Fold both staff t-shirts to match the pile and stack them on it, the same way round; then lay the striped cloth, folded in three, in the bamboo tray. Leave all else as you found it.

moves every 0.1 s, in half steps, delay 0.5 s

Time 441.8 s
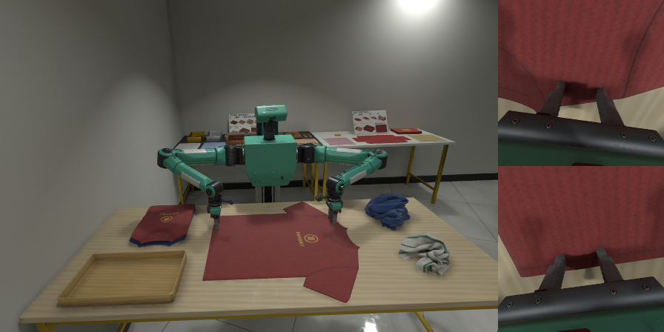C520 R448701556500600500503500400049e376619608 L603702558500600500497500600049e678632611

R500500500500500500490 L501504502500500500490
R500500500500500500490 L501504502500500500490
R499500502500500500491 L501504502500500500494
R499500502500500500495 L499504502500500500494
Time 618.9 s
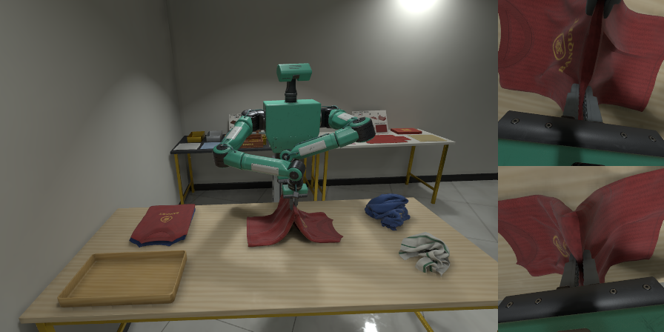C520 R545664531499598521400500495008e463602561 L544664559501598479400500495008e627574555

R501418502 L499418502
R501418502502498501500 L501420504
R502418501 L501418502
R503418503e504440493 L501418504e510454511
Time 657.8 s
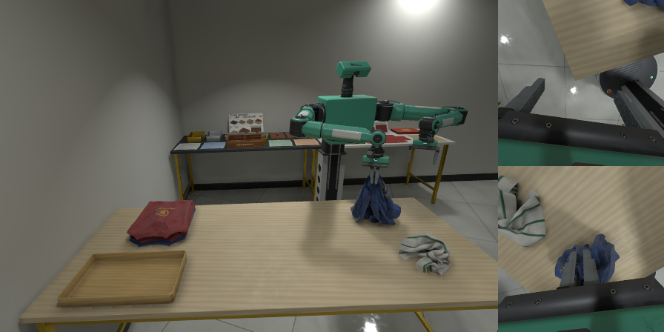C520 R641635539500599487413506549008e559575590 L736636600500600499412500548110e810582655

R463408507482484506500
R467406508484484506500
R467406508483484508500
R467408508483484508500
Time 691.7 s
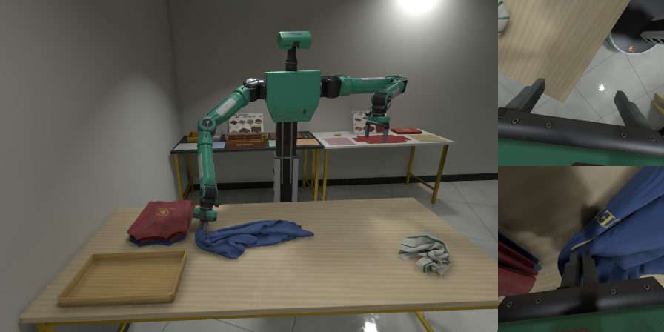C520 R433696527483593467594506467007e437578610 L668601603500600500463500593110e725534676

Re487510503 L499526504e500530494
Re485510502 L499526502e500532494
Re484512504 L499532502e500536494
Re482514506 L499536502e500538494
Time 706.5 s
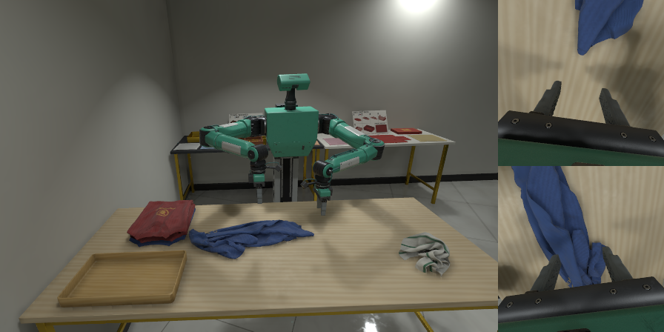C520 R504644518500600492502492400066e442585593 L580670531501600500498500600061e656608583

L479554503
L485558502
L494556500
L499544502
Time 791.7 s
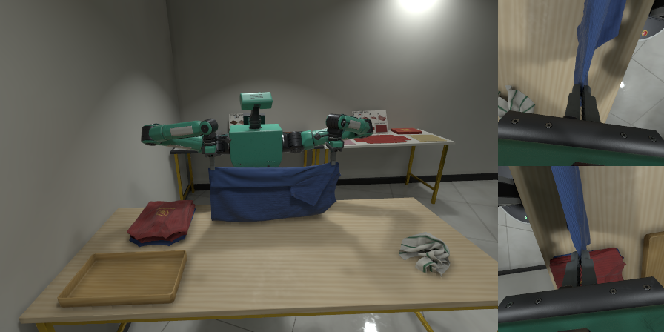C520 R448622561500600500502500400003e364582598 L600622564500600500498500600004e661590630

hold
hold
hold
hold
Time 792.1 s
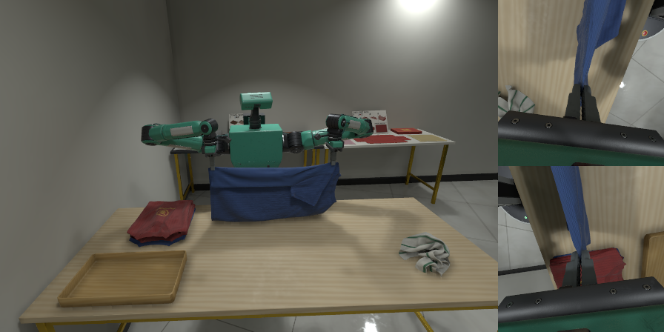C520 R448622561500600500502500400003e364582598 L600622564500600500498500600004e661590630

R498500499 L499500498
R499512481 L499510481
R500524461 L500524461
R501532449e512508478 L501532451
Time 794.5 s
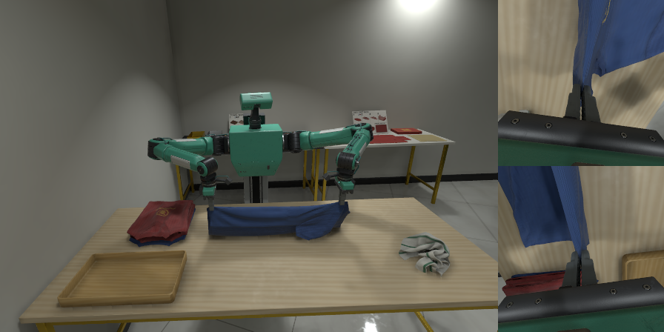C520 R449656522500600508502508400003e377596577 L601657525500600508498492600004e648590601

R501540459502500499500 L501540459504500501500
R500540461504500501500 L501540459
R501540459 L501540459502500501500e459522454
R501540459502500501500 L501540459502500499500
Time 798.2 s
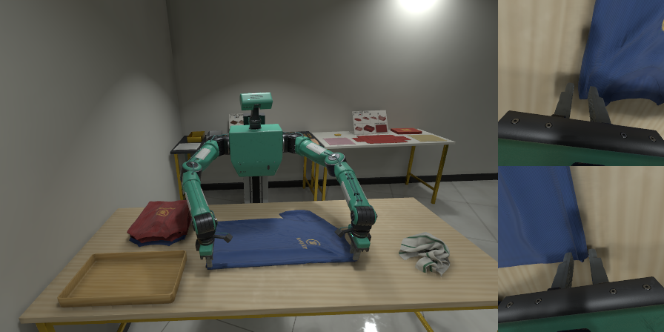C520 R450693475500599517502517402024e422621553 L602694479500598518497482598024e603618561

hold
hold
R500496508 L500498508
hold
hold
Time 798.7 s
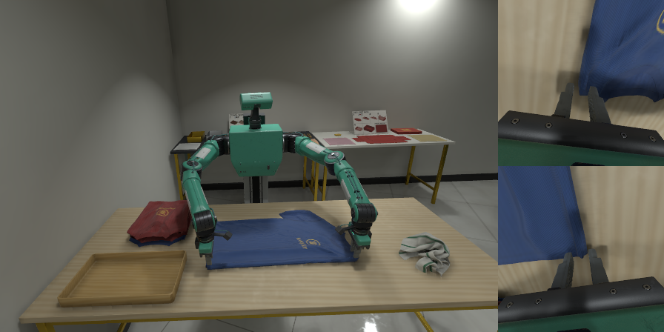C520 R450691474500599517502517402024e423620553 L602691478500598518497482598024e602616560

L498496506
hold
R498496506500500500525 L500494506498500499526
R499484518494500500500 L501482519492500500500
R497470532485500500500 L499468535486500498500
R498458545482500499500 L498456547482500499500
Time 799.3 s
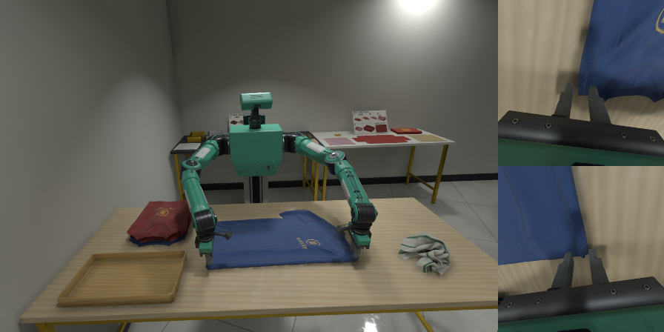C520 R450690475500599517502517402024e421619553 L602691479500598518498482598024e603616561

R497456557482500499500 L495454559481500501500
R498462568482500499500e415458539 L496460567481500501500e584454564
R499474581488500499500e423466539 L495472579e574464565
R499484589e439478535 L495484590496500501500e560476555
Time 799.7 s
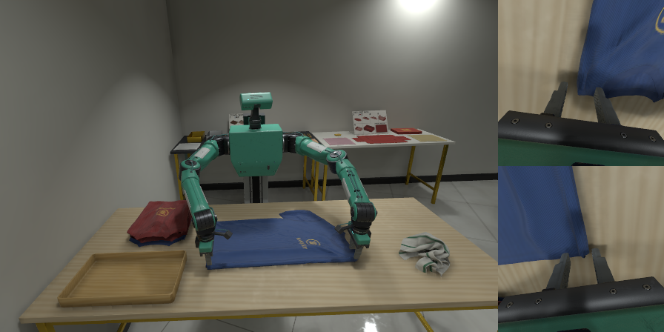C520 R450690475500599517502517401034e418618554 L602691479500599517497483599042e607613563

R498494591 L496494592e554488554
R499496589 L496498592e548492552
R498496591 L496496592e544494551
R498496591 L496496592e540496550
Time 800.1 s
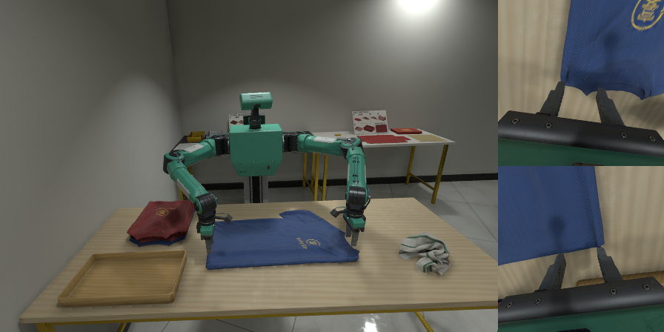C520 R450682487500600502502502400049e398609562 L601682490500600502497498600050e628602576

R498498591 L495498594e538498552
R498500591 L493502594
R499504589 L494506592
R497512588 L496512590
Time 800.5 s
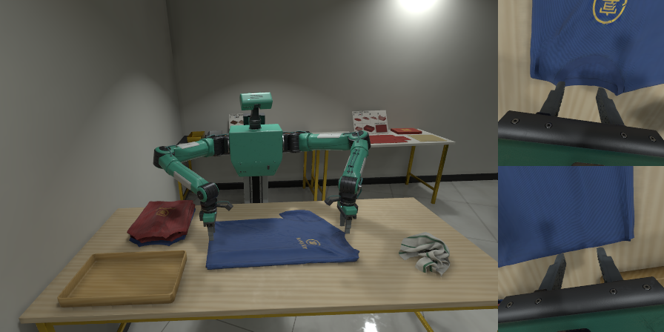C520 R450680503500600499503499400049e385604570 L601679506500600499497501600050e641597589

R497520588 L497520588
R496524584 L494524583502500501500e527530545
R499516556 L495516557e519526530
R500506523 L498506524
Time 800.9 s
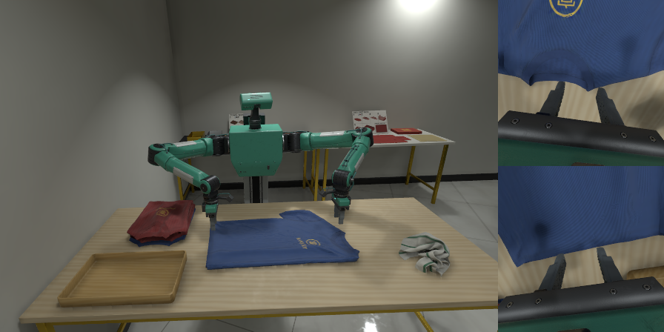C520 R450679523500600500502500400049e376603577 L599679527500600499497501600050e650597602

hold
hold
hold
hold
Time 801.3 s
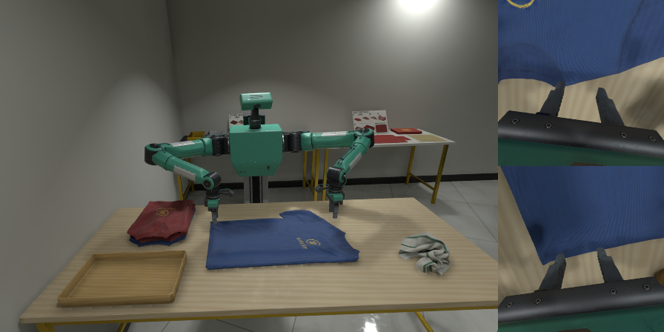C520 R449683541500600500503500400049e369605583 L598683545500600499497501600050e657601613

L500496500
R498498499
L501498498
hold
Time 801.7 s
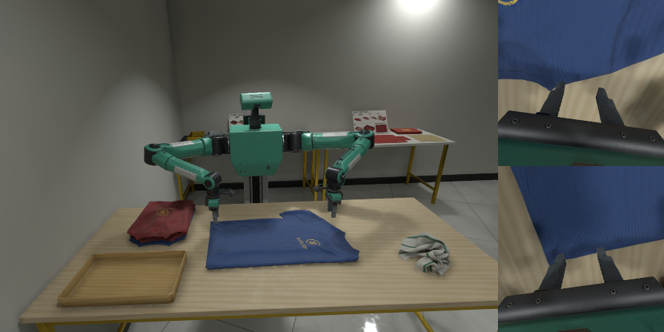C520 R449684544500600500503500400049e368605584 L598684548500600500497500600050e658603615

hold
hold
R494518498 L494520500
R489540495 L490540499
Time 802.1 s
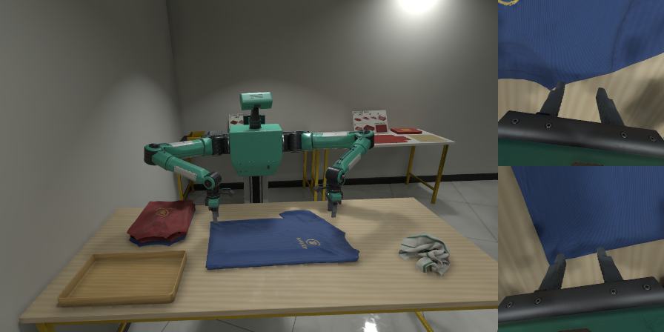C520 R449684544500600500503500400049e368605584 L598683548500600500497500600050e658603615

R487552494 L488552497
R489550495e503518495 L491552495
R492550498e506516491 L494552498e490512477
R498546499 L498548501
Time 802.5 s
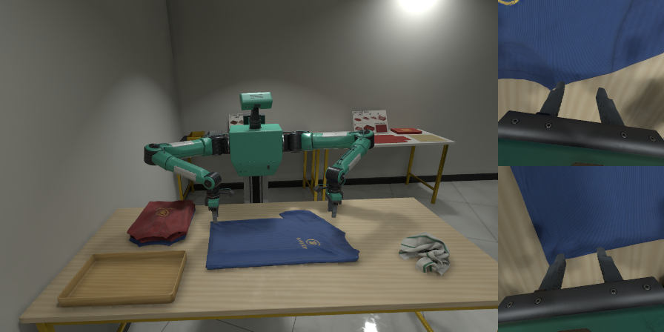C520 R449684543500600500503500400049e368605584 L598684547500600500497500600050e658603615

R499538502 L499538502
R499528502 L499528502
hold
R499504502 L499502502
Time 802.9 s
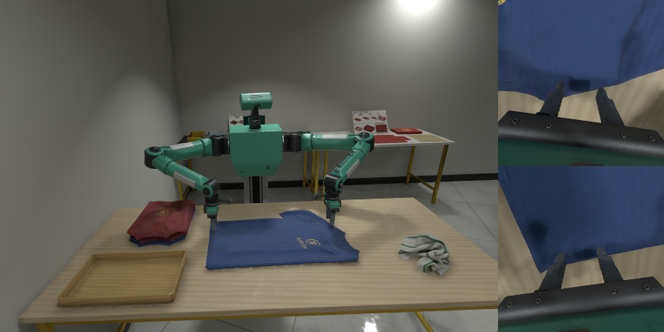C520 R447695542500600500503500400049e368609583 L596695546500600500497500600050e656606610

hold
hold
hold
R499504502500500500490 L499502502500500500490
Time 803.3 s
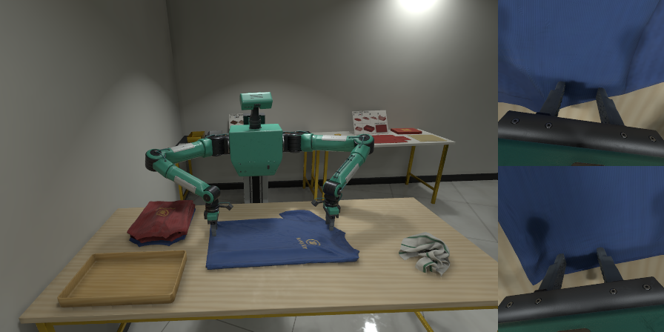C520 R447701542500600500503500400049e370612582 L596702547500600500497500600050e655608608

R499504502500500500490 L499502502500500500490
R499504502500500500490 L499502502500500500490
R499504502500500500490 L499502502501500498490
R499504502500500500490 L499502502501500498490
R499504502500500500490 L499502502500500500490
R499504504500500500490 L499502502500500500490
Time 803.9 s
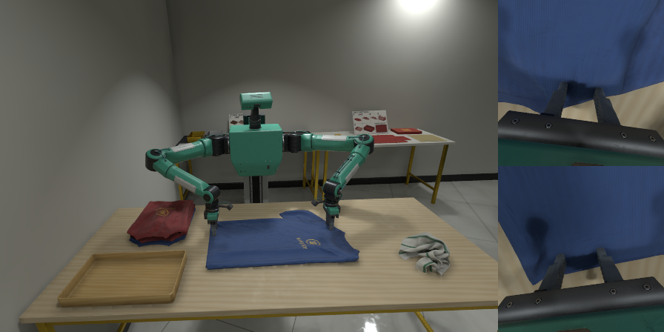C520 R447701542500600500503500400041e370613582 L596702547500600500497500600040e655608607

R499504504500500500490 L499502504500500500490
R499504504500500500490 L499502504500500500493
R499504502500500500490 L499502502500500500494
R498504501500500500494 L499502502
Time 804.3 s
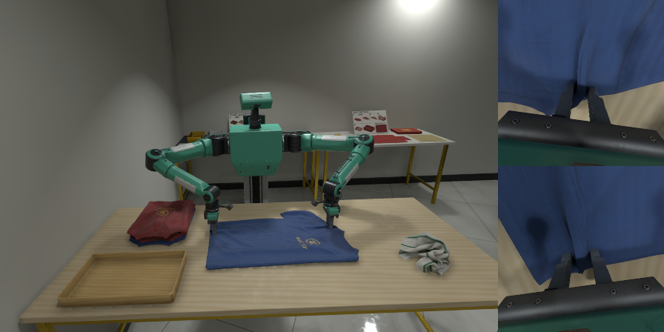C520 R447701542500600500503500400029e370613582 L596702546500600500498500600021e655608607

R498504501502500501494
hold
R499504504500500500500 L499502502500500500490
hold
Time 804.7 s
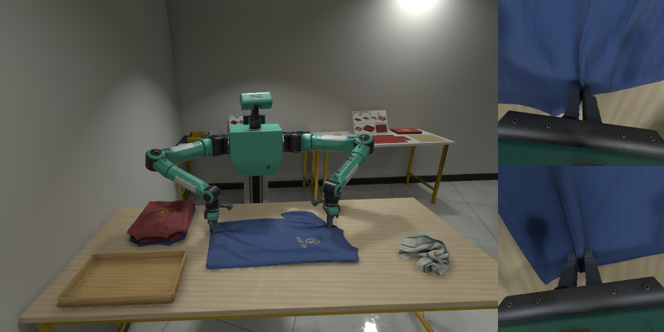C520 R447701542500600500503500400011e370613582 L596702547500600500498500600005e655608607

R499504504500500500490
hold
hold
hold
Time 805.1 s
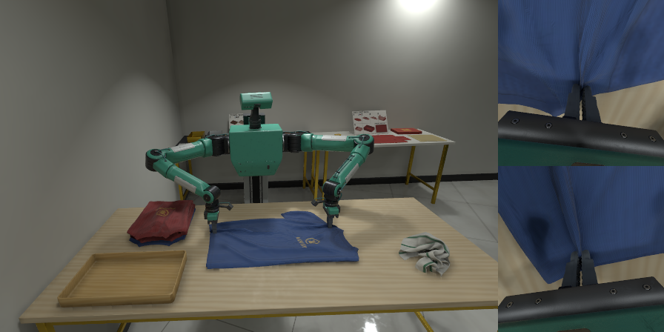C520 R447701542500600500503500400004e370613582 L596702546500600500498500600004e655608607

hold
R499480489 L501478488
R499454475 L501452473
R499438465 L499436465
R500436463 L501436467e488476484
R500438463e513472491 L501438465e486472482
R498440460e516472488 L500440461
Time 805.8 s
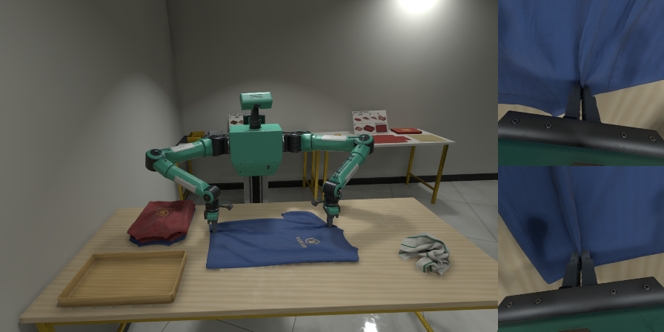C520 R447701542500600500502500400004e370613582 L596702546500600500498500600004e655608607

R499442456e516476488 L501440457
R500446454e521480483 L502444455
R500448452 L500446452
R500448452 L500446452
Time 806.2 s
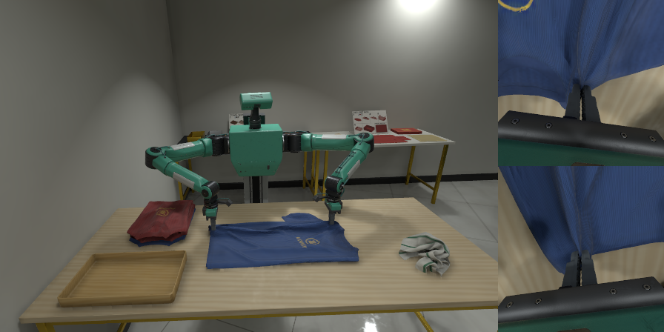C520 R447691535500600500503500400004e370609581 L596691540500600500498500600004e654605606

R500450452 L500448452
R498448452 L501448451
R500448452 L501450451
R498448452 L501448451
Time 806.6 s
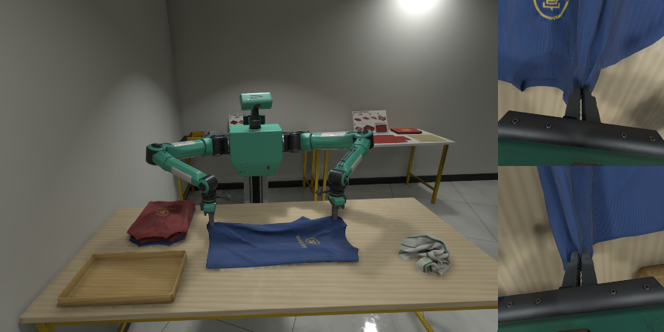C520 R447680526500600500503500400004e373603579 L597680531500600500498500600004e651600603

R501448451 L500448452
R499448450498500499500 L500448452e466478466
R500450452 L500448452e463476467
R498450454e537480479 L500446452
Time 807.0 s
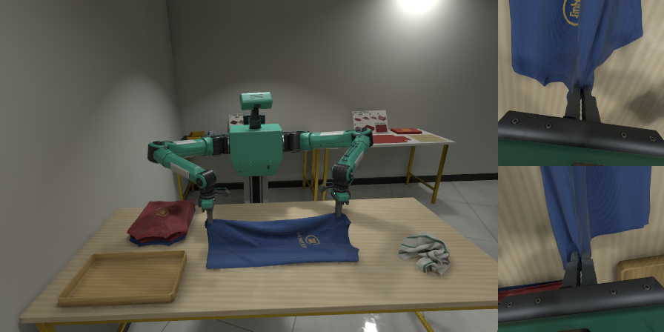C520 R447670517500600500503500400004e377600576 L597671522500600500498500600004e647596597

R500448452 L500446452
R500446452 L502448453
R500450452 L502450453
R499452456 L500452454
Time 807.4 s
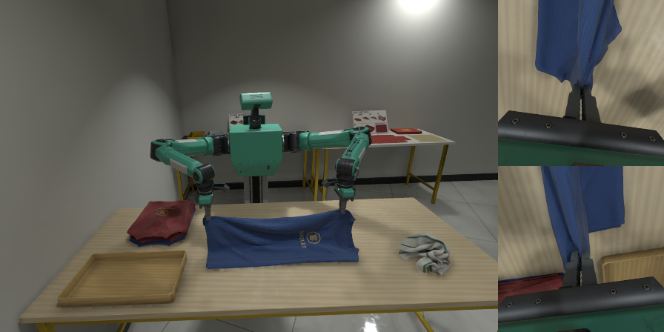C520 R447660506500600500503500400004e383596572 L597660511500600500498500600004e641592591

R499468473 L497468472
L500486492
hold
hold
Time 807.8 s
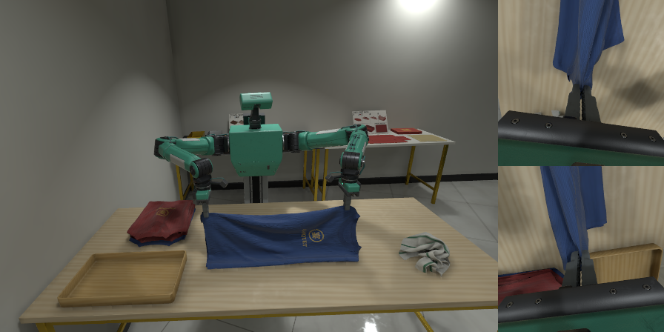C520 R447648494500600500502500400004e390592569 L598649499500600500498500600004e634588585

hold
hold
hold
L497498503
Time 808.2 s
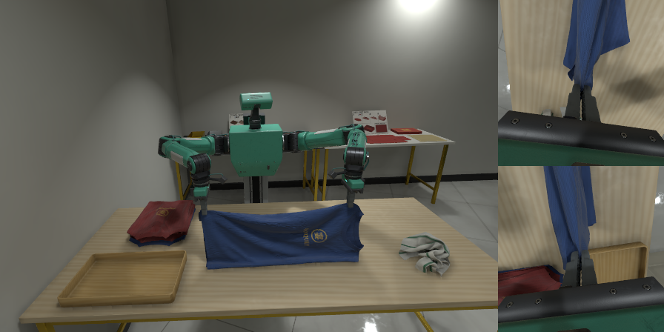C520 R447642488500600500503500400004e396590566 L598643492500600500498500600004e629587581

hold
hold
hold
hold
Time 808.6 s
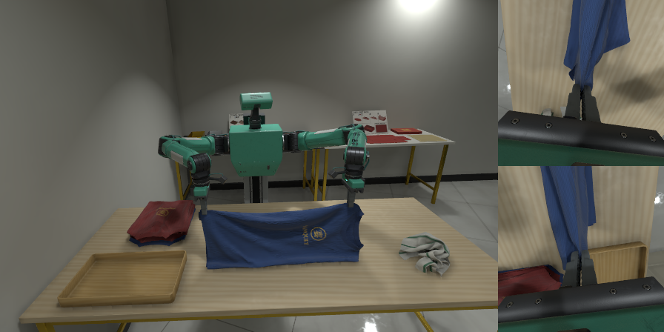C520 R447642488500600500502500400004e395590566 L598642492500600500498500600004e629587581

hold
hold
hold
hold
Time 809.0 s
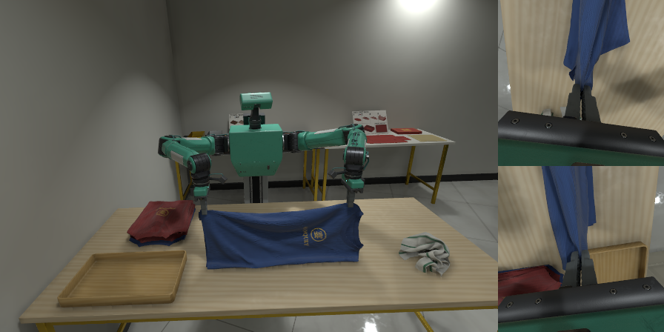C520 R447642488500600500502500400004e395590566 L598643493500600500498500600004e629587581

hold
hold
hold
hold
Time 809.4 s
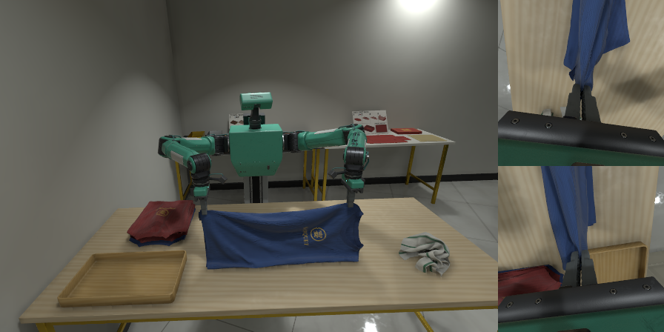C520 R447642488500600500502500400004e395590566 L598643492500600500498500600004e629587581

hold
hold
hold
hold
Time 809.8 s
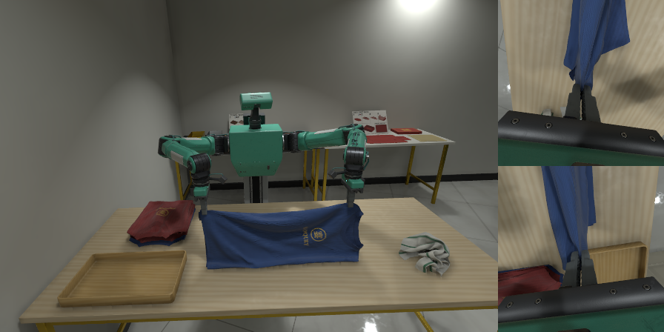C520 R447642488500600500502500400004e395590566 L598643492500600500498500600004e629587581

hold
R498514522 L500514523
R497530543 L499532543
R498540553 L500540554e534512528
R499540551498500499500 L499540551498500499500e530510527
R497544549496500499500 L500542548496500501500e532514527
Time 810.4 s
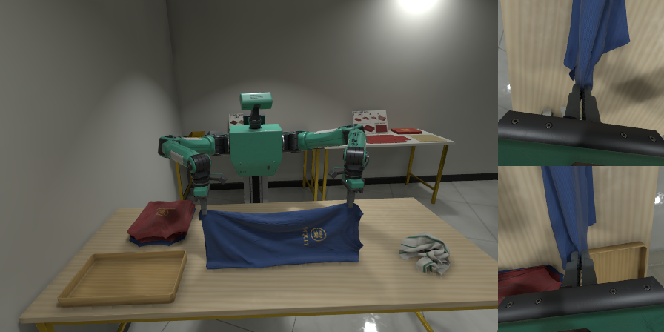C520 R447642488500600500502500400004e395590566 L598643492500600500498500600004e629587581

R498544545496500499500 L498544545496500501500e532518527
R498544545494500498500 L500544546494500500500e530518527
R498544545494500500500 L500546546494500500500
R498544545494500500500 L498544545494500500500
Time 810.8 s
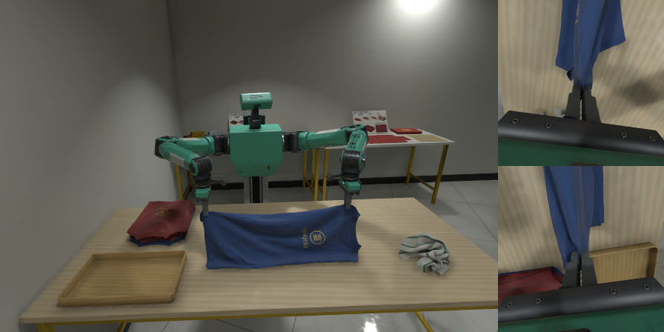C520 R447648496500600499503499400004e390592569 L598649500500600500498501600004e635588586

R498544545494500500500 L498544545494500500500
R499546543494500500500e477514517 L498544545494500500500
R498544545494500500500e476512519 L498544545494500500500
R498544545494500500500e476514519 L498544545494500498500
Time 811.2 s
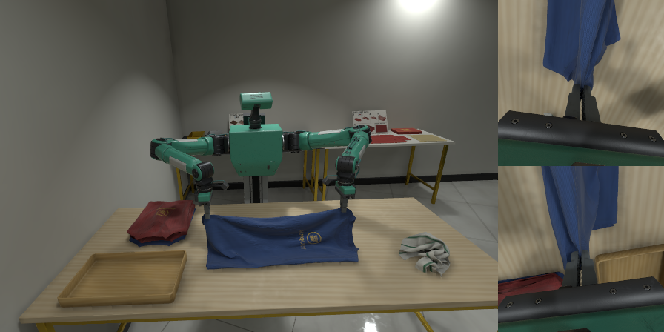C520 R447658505501600496503496400004e382595573 L598659509500600495498505600004e642591592

R498544545494500498500e482518514 L498544545494500498500
R498544545494500498500 L498544545492500500500
R498544545492500500500 L501546544492500500500
R498546545492500500500 L501546544494500500500
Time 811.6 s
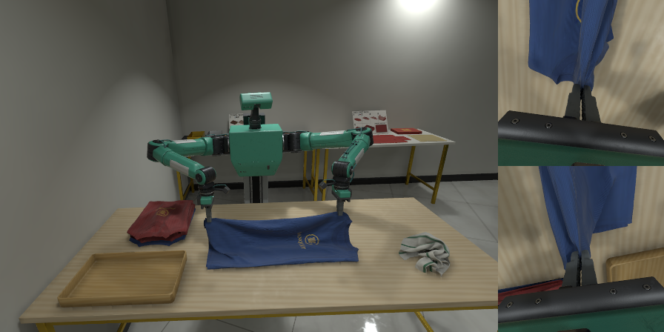C520 R447668514500600491503491400004e376598578 L597668519500600491497509600004e648596599

R499544543494500500500 L499544543494500500500
R497544543494500500500 L498544545494500500500e513516522
R499546543494500500500 L498544545494500500500e514514525
R496546545 L498546545494500500500
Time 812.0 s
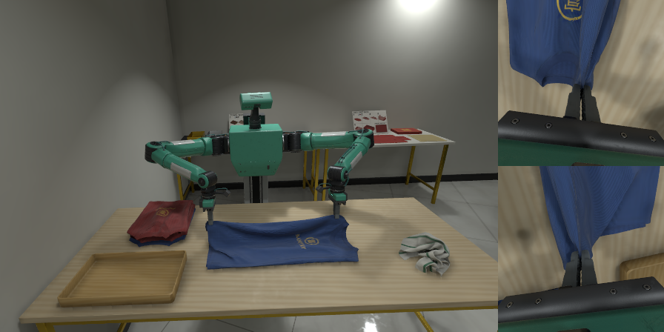C520 R446676522501599487503487401004e371601581 L597676526501599487497513599004e653599605

R498546545496500499500 L499546543
R499546543 L499548543
R497546541 L498544539
R499530527 L499528527
